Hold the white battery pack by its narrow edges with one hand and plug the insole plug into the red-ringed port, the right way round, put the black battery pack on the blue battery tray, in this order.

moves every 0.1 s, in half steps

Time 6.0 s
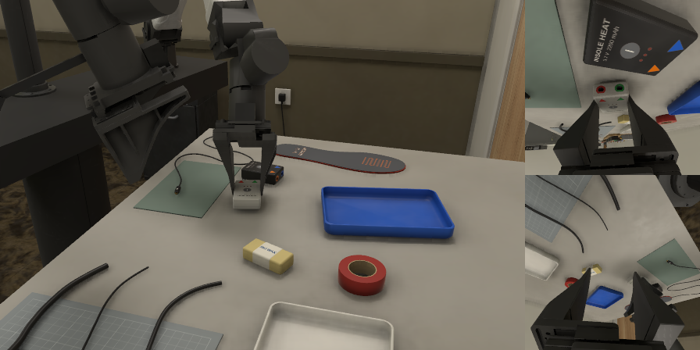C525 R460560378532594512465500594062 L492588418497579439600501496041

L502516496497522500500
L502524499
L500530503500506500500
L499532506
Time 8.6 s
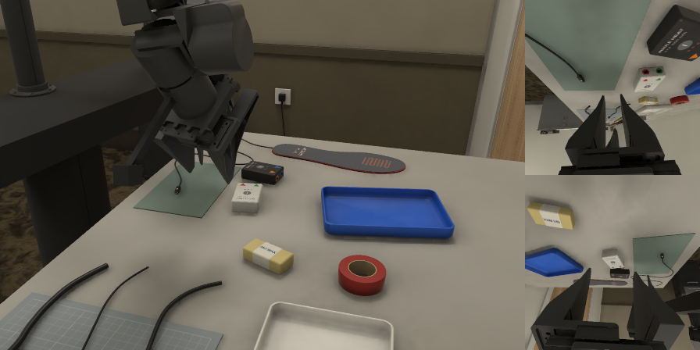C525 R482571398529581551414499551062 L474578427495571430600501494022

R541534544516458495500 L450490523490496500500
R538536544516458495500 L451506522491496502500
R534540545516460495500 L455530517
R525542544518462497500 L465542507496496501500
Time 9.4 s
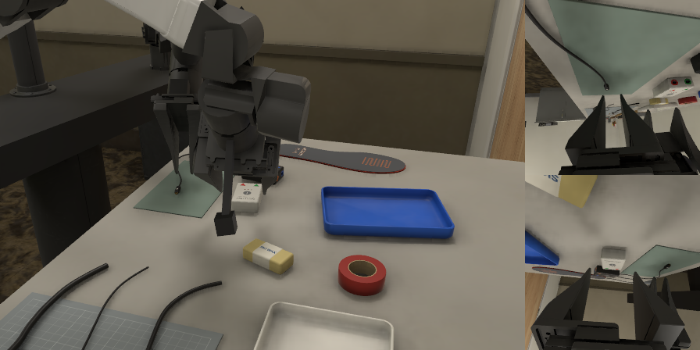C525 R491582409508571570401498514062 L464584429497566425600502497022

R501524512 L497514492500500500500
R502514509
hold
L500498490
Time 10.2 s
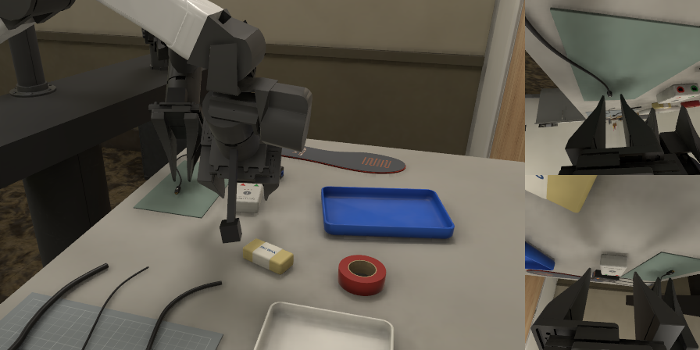C525 R492586412508571570401499513062 L463587428496566425600502497022

R496534531 L493510478497500500500
R494536525502498503500 L493510478496502501500
R495530516 L495512484
R494524512504498502500 L497510490
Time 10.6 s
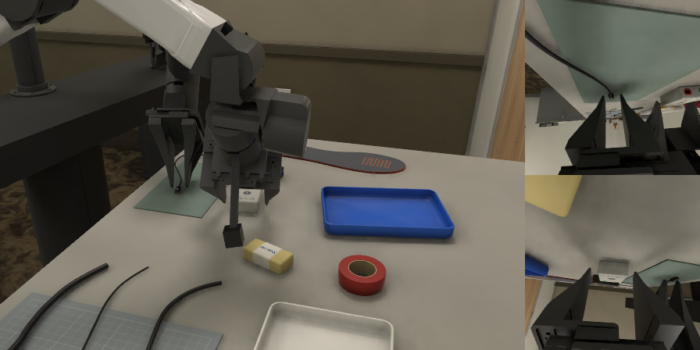C525 R492589414508571570401499512062 L462588426496566425600502496022

R493520508 L497508492
hold
R493518510
hold
hold
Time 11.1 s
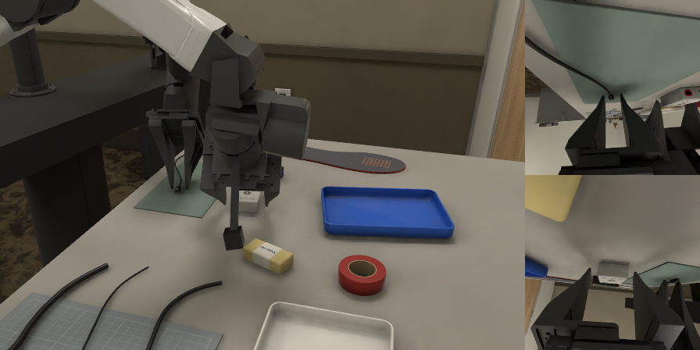C525 R492590414508570571401499512062 L462588426496565424600502496022

R493516508502500503460 L496498495497500502500
R493514508502500503460 L496490495
R493514508502500503460 L495488496497500502500
R493514508502498503460 L495488496497500502500
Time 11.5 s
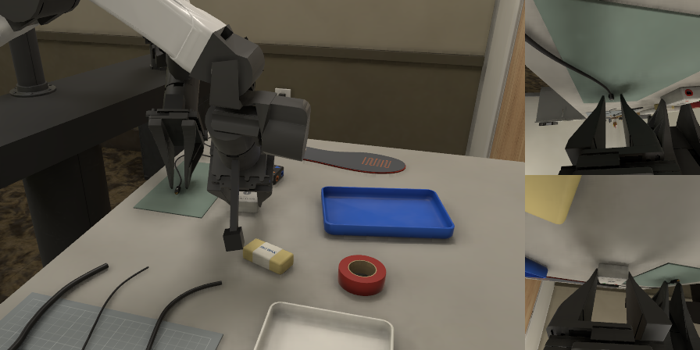C525 R492590414508570571401500512041 L462588426496565424600502496022

R493514508502498503490
R495512506502500503490 L495488496497500502500
R495512506502500503490
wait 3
L498494497499498498500
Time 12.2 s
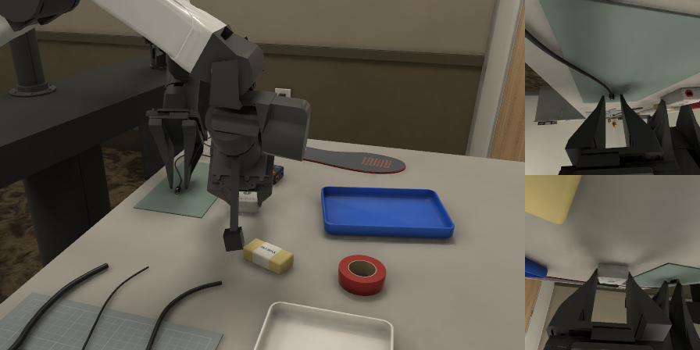C525 R492590414508570571401499511041 L462588426496565424600503497022

L499500498501498494500
L499500496500496493500
L498500497501498494500
hold
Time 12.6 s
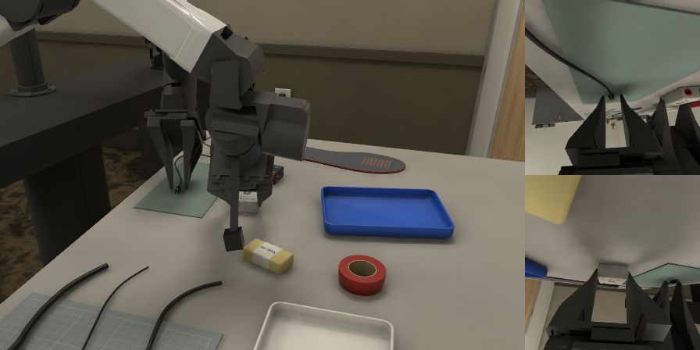C525 R492590414508570571401499511041 L462588426499566424600500499022

hold
hold
L499498498499500498478
hold
hold
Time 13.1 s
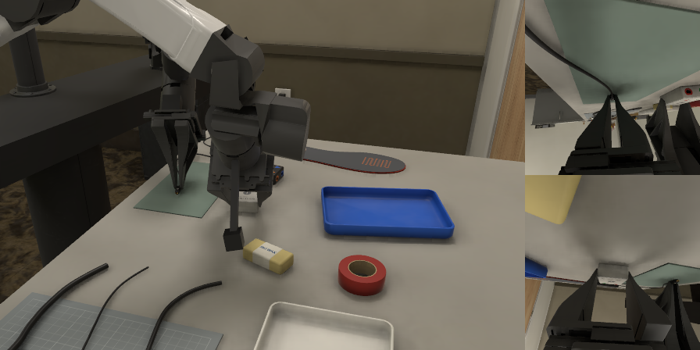C525 R492590414508570571401499511041 L462588426499565424600500499007

L499500498
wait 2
R495512506 L501476494499502498500
R498506507501500502500 L503452498497504500500
R500476507502500499500 L507432522499514498500
R500444510500502497500 L513422550499524498500
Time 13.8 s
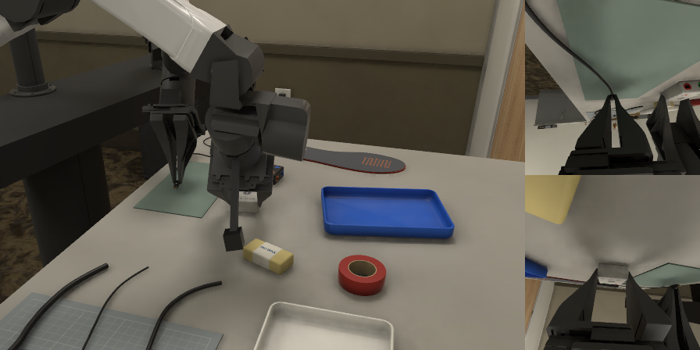C525 R492590414508570571401499512041 L462584427497566425600500496007

R488416527502510496500 L526434581498530497500
R471398547501520494500 L530456603499530498500
R449410569500526493500 L529476611502532499500
R433436583500530493500 L524484612502532499500
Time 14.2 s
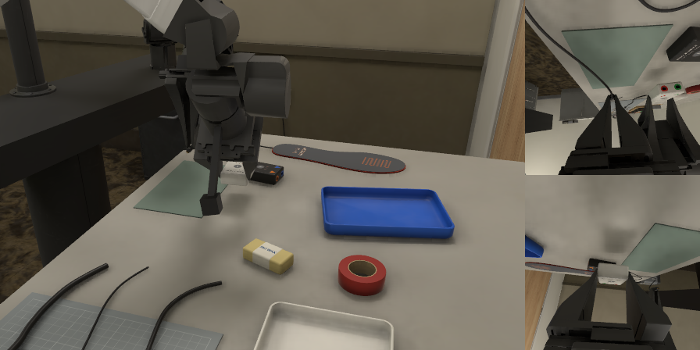C525 R487578420515571569402500521041 L467575441485566426598498479007

R417462590500532497500 L525486609500534497500
R410478590502532499500 L527484605499532498500
R417484583502528499500 L522482589497530500500
R430484573500524497500 L513482568497524500500
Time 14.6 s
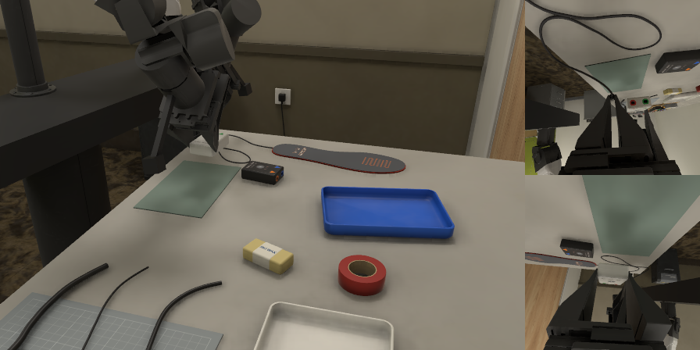C525 R473575435528570565408501538041 L472573459472566430592497461007

R451484555500518497500 L506490531499516498500
R469484538500512497500 L502496503500506497500
L502496489
R494488512
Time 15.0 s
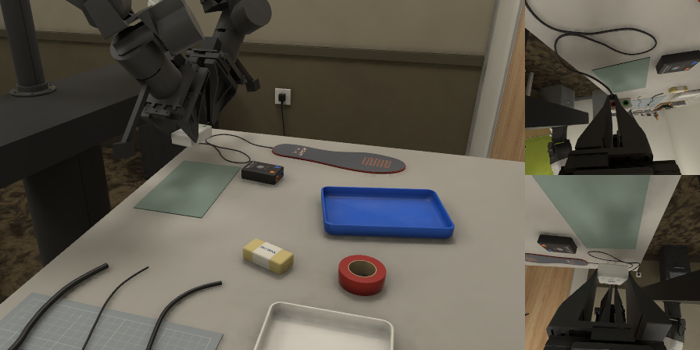C525 R466574443533571563411500546041 L473573462469566432589496455007

hold
R504490505501500494500
hold
hold
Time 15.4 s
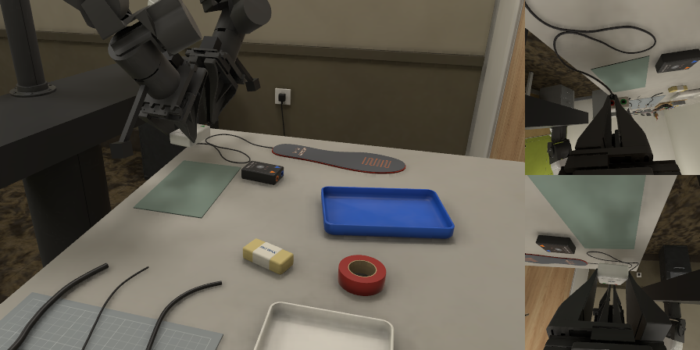C525 R466574443533571563411500546041 L473572462469566432589496455007

L499496488499500498500
L496496485
L494494482496500498500
L493494480
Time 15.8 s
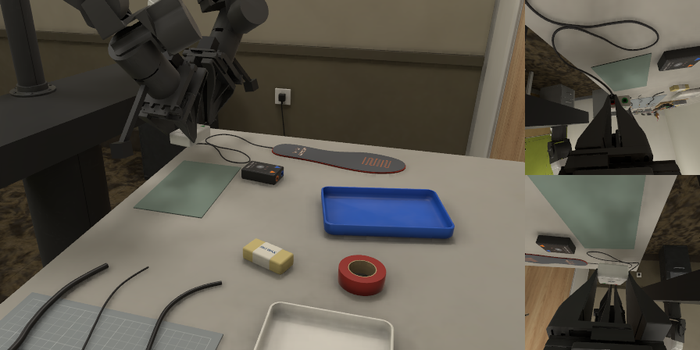C525 R466574443533571563411500546041 L472572460469566431589496455007

L493496480
L492496486
L494498489
L497498492
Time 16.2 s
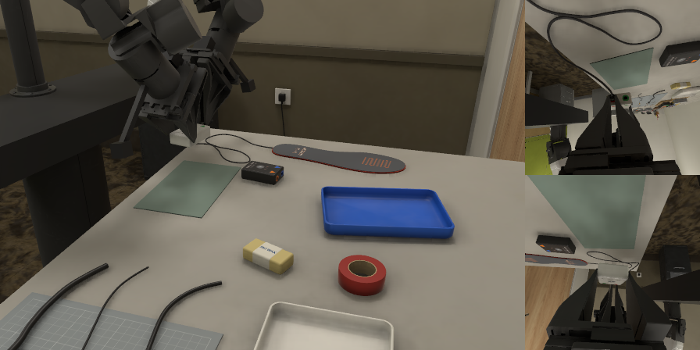C525 R466574443533571563411500546041 L470572458469565431589495455007

hold
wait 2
L500498493
L497498490499498496500
L496500488
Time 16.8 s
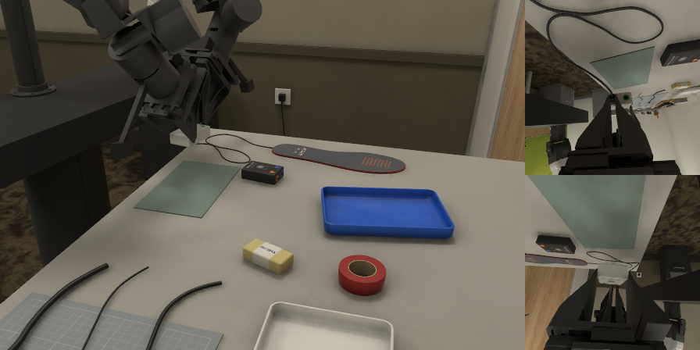C525 R466574443533571563411500546041 L470572458469566431589495455007

L496500488499498496500
L496500491499500496500
L497500492
hold
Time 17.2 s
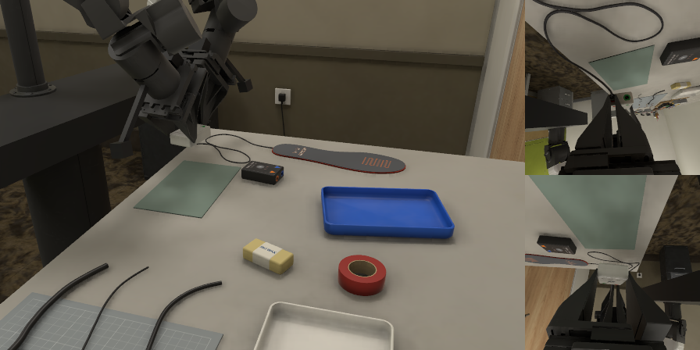C525 R466574442533571562412500547041 L469572457471567431589494456007

hold
R513478518507496490500 L494484479490504500500
R522468529511492484500 L488472464483510500500
R531456542516488478500 L479458448472516503500
R539442555523484470500 L471442432464522505500
R547428569527478462500 L465426417455528507500
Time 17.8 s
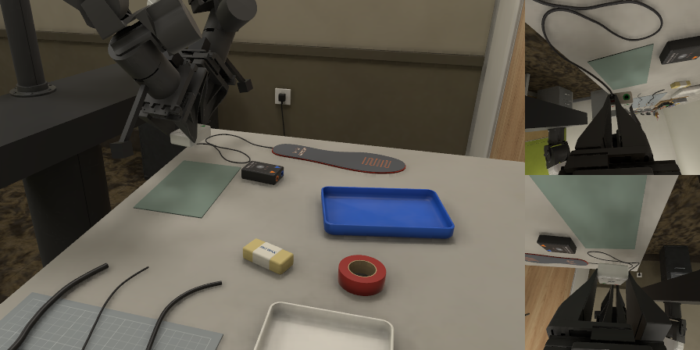C525 R466574443534570563411501546041 L469571456470566431589493455007

R554412585531474459500 L459412403448534507500
R561396597537468452500 L451396392439540506500
R566384608540464447500 L445382384434544505500
R567380612542464446500 L444378382431544505500
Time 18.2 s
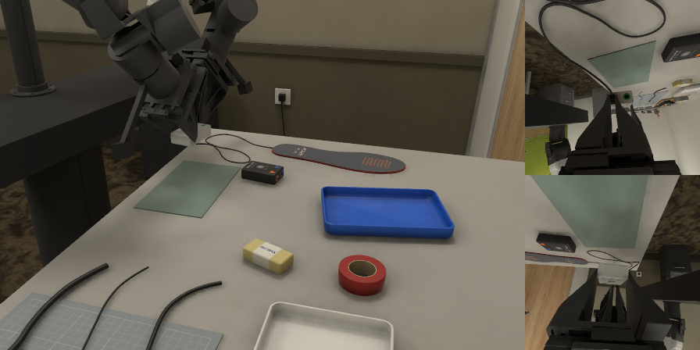C525 R467573444534569564411502546041 L468571455468564430589494454007

R566380611540464447500 L443380385
L444380387432544503500
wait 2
L444378387
R564384607539466448500 L446382388434542502500
R553402590532472456500 L455404401445536504500
R541424567525478466500 L466430418457526503500
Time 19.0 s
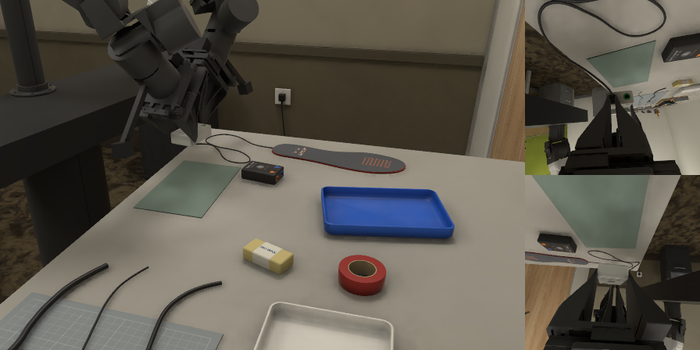C525 R467573443534570563411502546041 L468571454468564430589494454007

R527446550518486477500 L475452444471518502500
R514466529509492486500 L486474468484510502500
R500484507502498496500 L494496492496504501500
R487498490495504504500 L501512512506498501500
R484504485495506506500 L504516519510496500500
R482506483493506508500 L506518521511494502500
L503518520
R482506486 L503518520511496502500
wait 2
R492496496498502501500 L499508508506500501500
R499490506500498497500 L496500498500502500540
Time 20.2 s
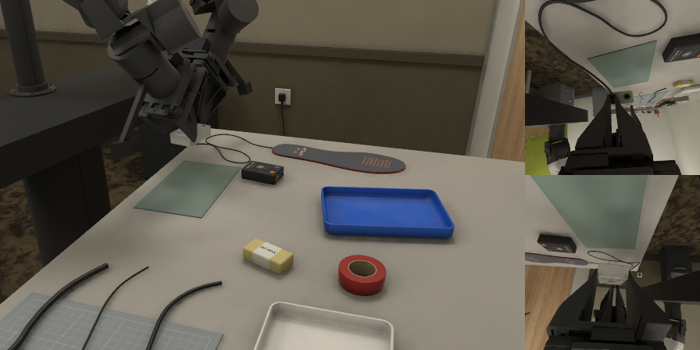C525 R466574442534571562412501547041 L469572455468565431589495455007

R502488506 L496500495498502501540
R502488503500500497500 L498500497498502501540
R502488503 L498500497498502501531
hold
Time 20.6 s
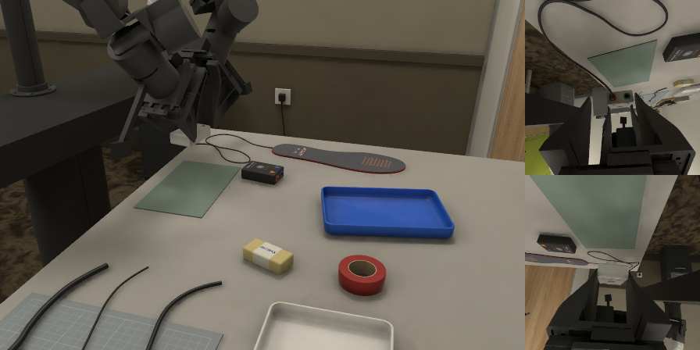C525 R466574443534571562412501547041 L469571455468564430589495455064

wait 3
L505500484497500502500
L508500471494500505500
L504500462492502509500
L497500462492504509500
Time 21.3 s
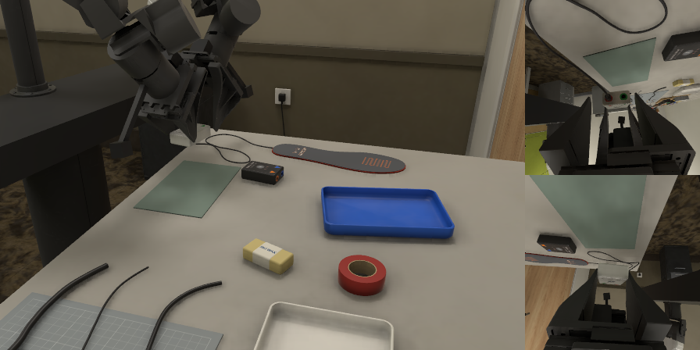C525 R466574443534571562412501547041 L469572452466562429589497455064

L497500470492502506500
L498500477494502505500
hold
hold
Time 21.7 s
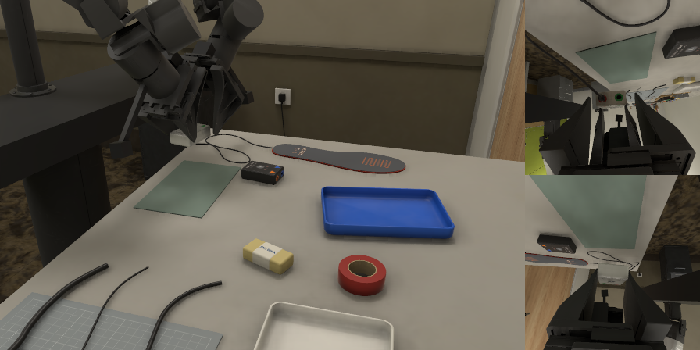C525 R466574443534571562412501547041 L469572449464560428589498454064

hold
L497496490498502501460
L497496490498502501460
L497498492498502501460
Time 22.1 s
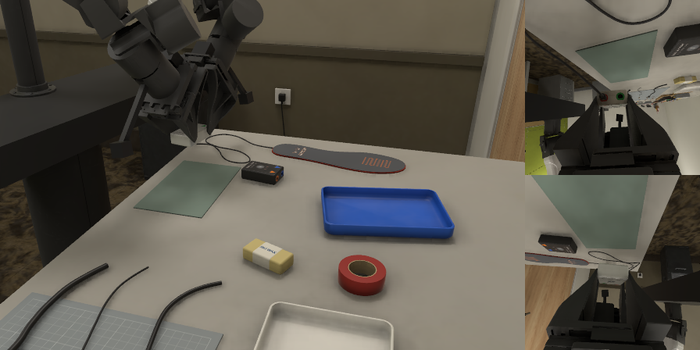C525 R466574443534571562412501547041 L468572449464560428589498454042

L500498493498500501490
L500498493498500501490
L498500491497500500490
hold
hold
L500498493
hold
hold
R501488504503500498517
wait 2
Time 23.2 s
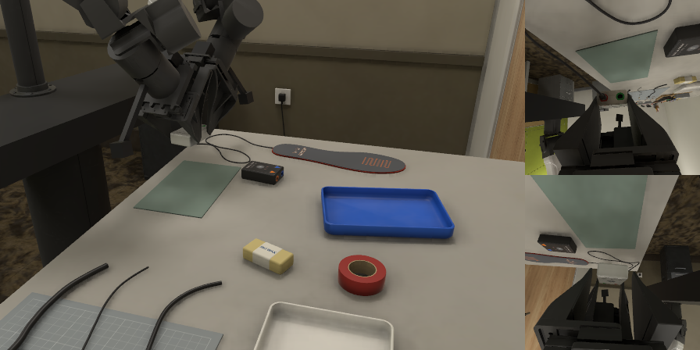C525 R466574442534571562412501547058 L468572449464560428589498454042

R501488504500498497500
R492490493502498499504
R477492472501498502500
R469494458501506502500 L500502490498498501500
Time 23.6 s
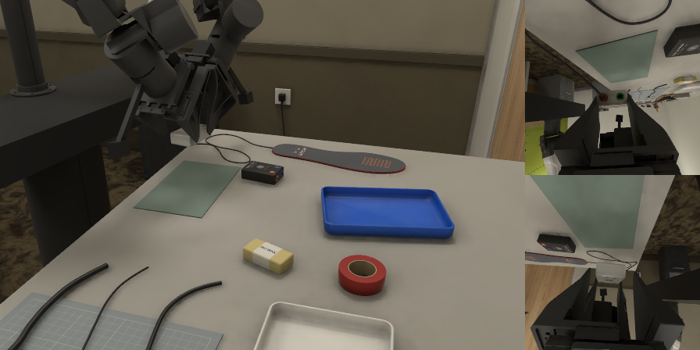C525 R464573440533571562411501546062 L468572449464559428589498454042

R472494443500522500500 L505504486498490501500
R477494442499534498500 L510506480500480500500
R483494445499542498500 L513504470500468500500
R487494447499546498500 L516506465498460501500
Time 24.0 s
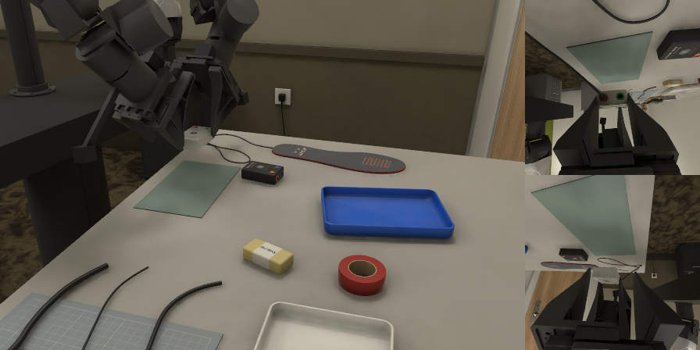C525 R461573431544571555422501562062 L470572446474560424594499466042

R492494446500548500500 L518506464500456503500
R492492443500548500500 L521502459498456504500
R494492442500550500500 L525494454497456502500
R495492444500550500500 L525492451496456501500
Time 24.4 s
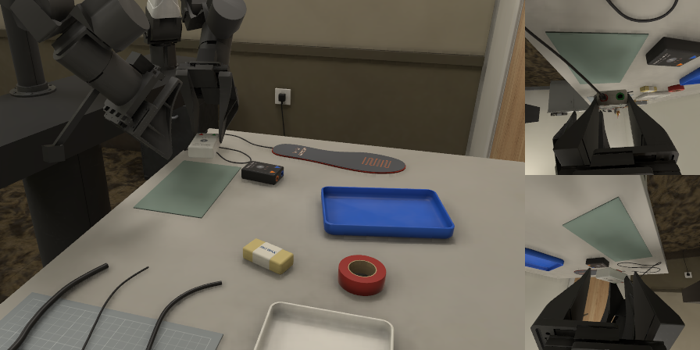C525 R459572422557572540442500582062 L474574440493561421600501492042

R499494443500548500500 L527490450494456499500
R501494442500548500500 L529490448493454500500
R504492442500548500500 L528490451493454500500
R507490442499548498500 L527494452494454502500
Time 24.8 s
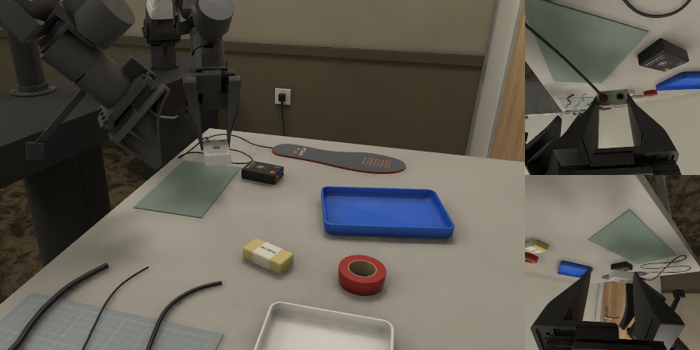C525 R459571413565573523467500594062 L478574435514561422598503519042

R511486442500550497500 L522498456497456502500
R511486442500550497500 L521500459497456502500
R512488443500548497500 L520502460497454502500
R511492444500548500500 L521504462496454501500
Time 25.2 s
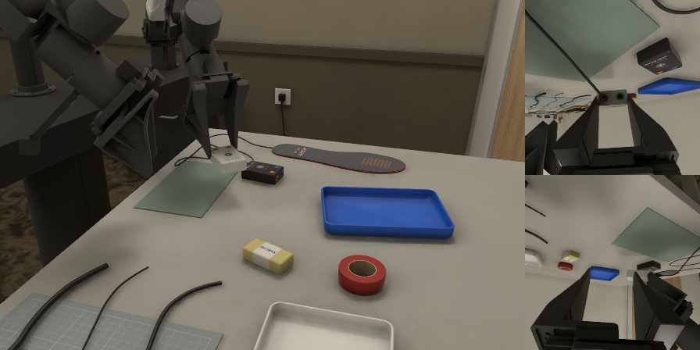C525 R460571404568573505494499600062 L481576430533562429589504545042

R509496446501548502500 L521508462496454501500
R509498448501546502500 L521512464497454502500
R507500452502542503500 L518518467497454502500
R503502460501534504500 L517520470496456501500
